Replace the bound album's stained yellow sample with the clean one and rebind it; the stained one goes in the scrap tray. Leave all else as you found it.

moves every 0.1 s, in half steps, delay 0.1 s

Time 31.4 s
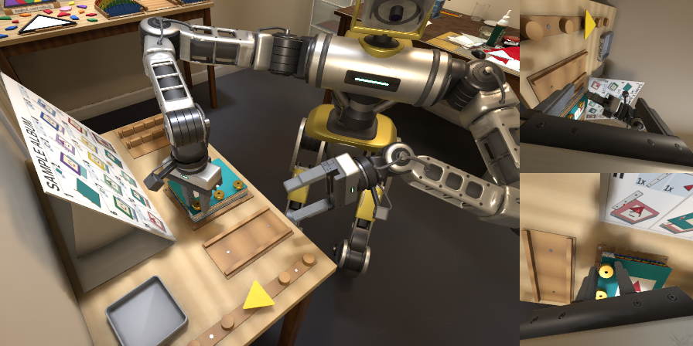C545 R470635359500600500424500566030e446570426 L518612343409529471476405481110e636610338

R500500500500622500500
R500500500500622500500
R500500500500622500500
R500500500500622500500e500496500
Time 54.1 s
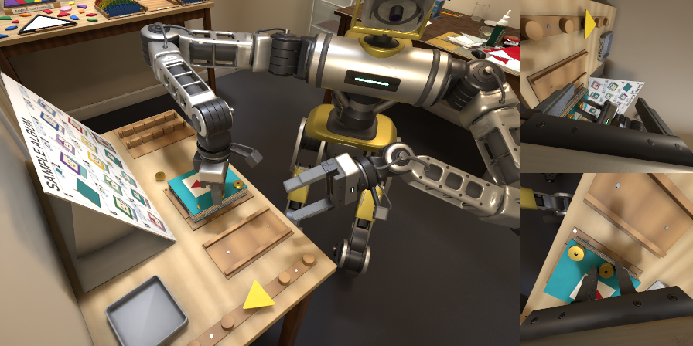C545 R481635368500600500470500404031e445574430 L518612343409529471476405481110e636610338

R500500500500596500500
R500500500500548500500
hold
hold
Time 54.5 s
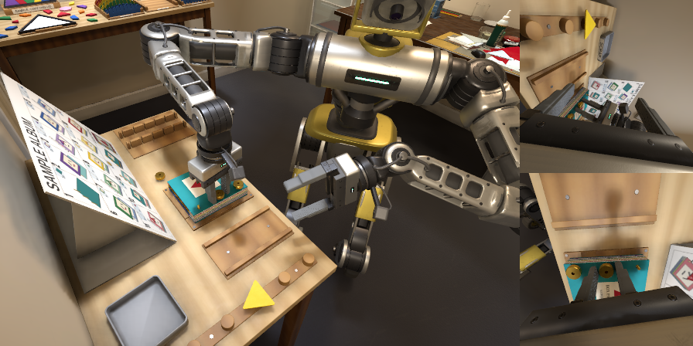C545 R481635368500600500433500426031e445573430 L518612343409529471476405481110e636610338

R500498500500500500469
hold
R500500500
hold
R500500500500490500500
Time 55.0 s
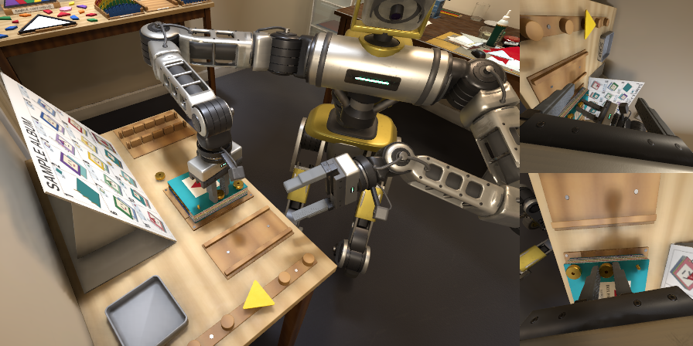C545 R481635368500600500433500426023e445573430 L518612343409529471476405481110e636610338

R500500500500450500500
R500500500500406500500
R500500500500382500500
R500500500500378500500e500498500
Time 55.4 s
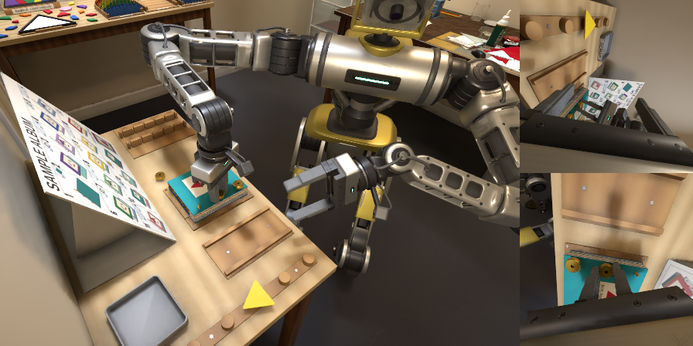C545 R481635368500600500473500404023e445574430 L518612343409529471476405481110e636610338

R500500500500378500500
R500500500500378500500
R500500500500378500500
R500500500500378500500e501496502
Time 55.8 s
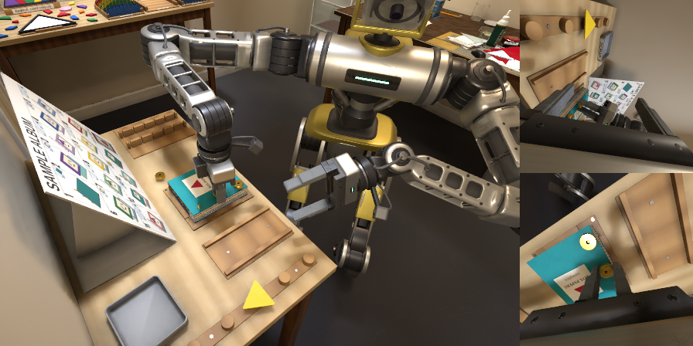C545 R481635368500600500558500419023e445574430 L518612343409529471476405481110e636610338

R500500500500378500500
R500500500500378500500
R500500500500378500500
R500500500500378500500
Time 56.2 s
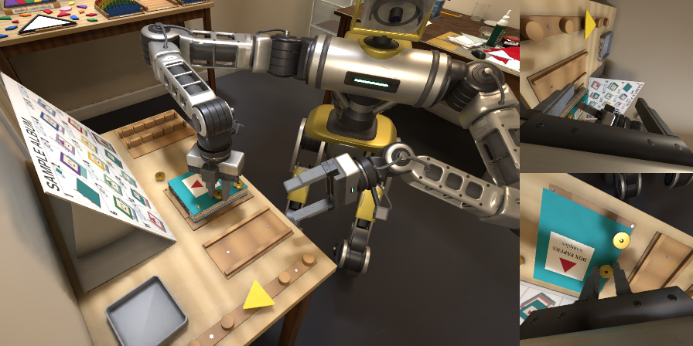C545 R481635368500600500600500495023e445574430 L518612343409529471476405481110e636610338

R500500500500378500500e500496500
R500500500500378500500
R500500500500378500500
R498500501500378500500
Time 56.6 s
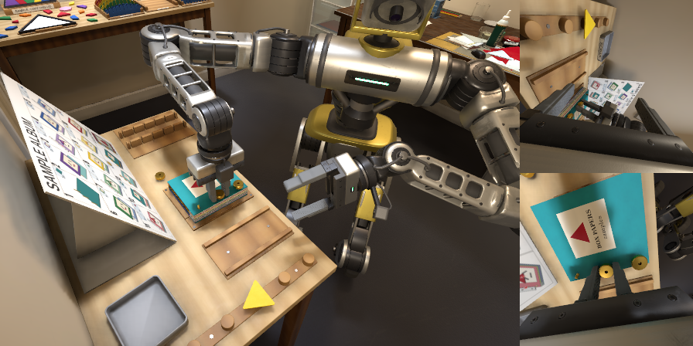C545 R481635368500600500567500575023e445574430 L518612343409529471476405481110e636610338

R498500501500378500500e501496502
R498500501500378500500
R500500500500378500500
R500500500500378500500
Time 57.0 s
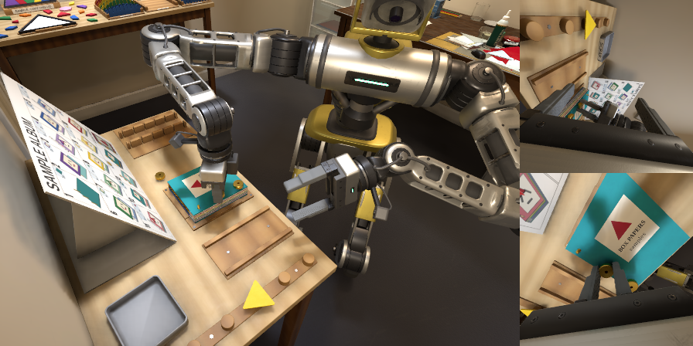C545 R481635368500600500483500599023e445575430 L518612343409529471476405481110e636610338

R500500500500378500500
R498500501500378500500e500498500
R498500501500378500500
R500500500500378500500
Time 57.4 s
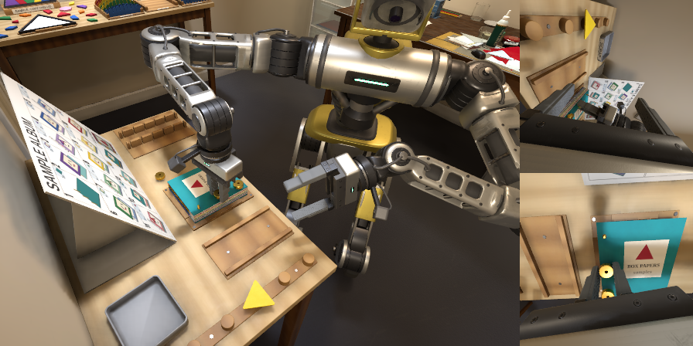C545 R481635368500600500413500548023e445575430 L518612343409529471476405481110e636610338

R500500500500378500500
R500500500500386500510e500498500
R500500500500426500508
hold
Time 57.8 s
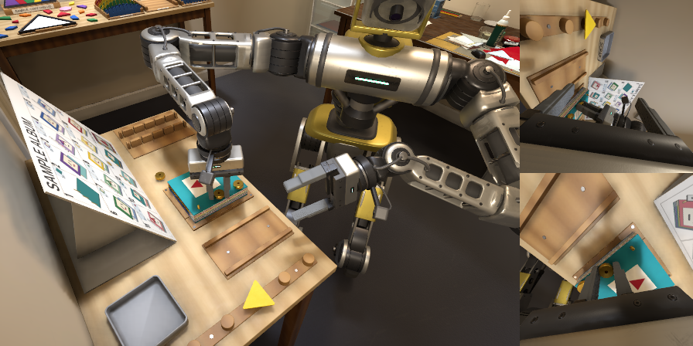C545 R481635368500600500405500468033e445575430 L518612343409529471476405481110e636610338

R500500500500496500500
R500500500500508500500
R500500500500550500500
R500500500500596500500
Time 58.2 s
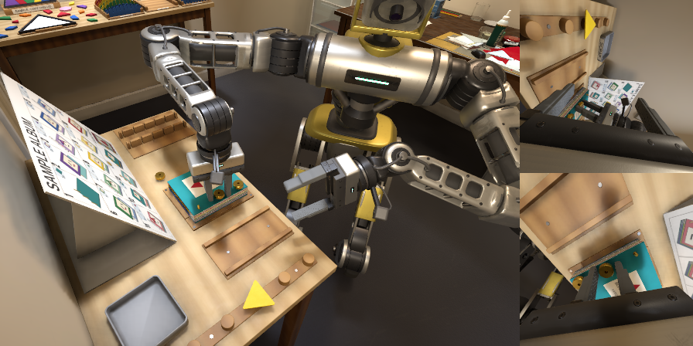C545 R481635368500600500405500468031e445575430 L518612343409529471476405481110e636610338

R500500500500618500500e500498500
R500500500500622500500
R500500500500622500500
R500500500500622500500e501494502
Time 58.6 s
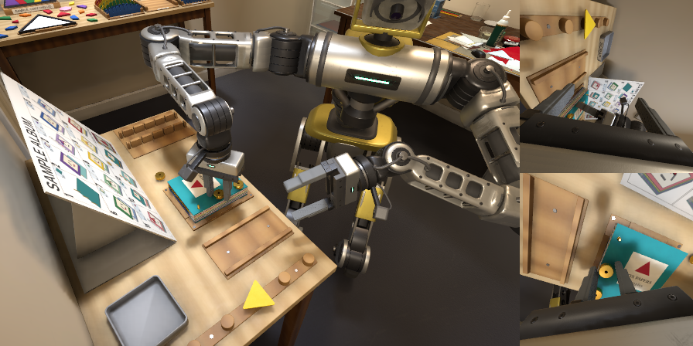C545 R481635368500600500414500551031e445575430 L518612343409529471476405481110e636610338

R500498500500622500500
R500498500500622500500
R500500500500622500500
R500502500500622500500
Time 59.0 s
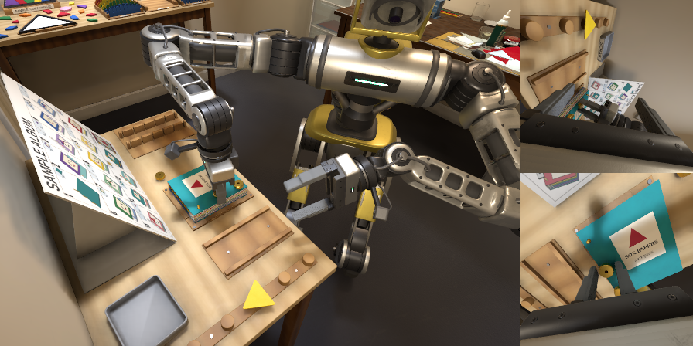C545 R481635368500600500486500599031e445575430 L518612343409529471476405481110e636610338

R500500500500622500500e500496500
R500500500500622500500
R500500500500622500500
R500502500500622500500
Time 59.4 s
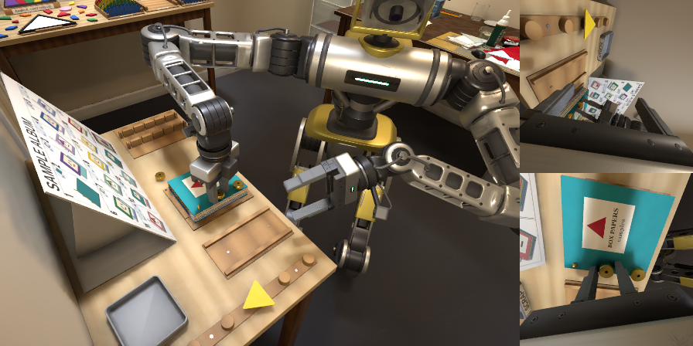C545 R481635368500600500568500573031e445574430 L518612343409529471476405481110e636610338

R500500500500622500500e500498500
R500500500500620500500
R500500500500622500500
R500500500500622500500e501494502
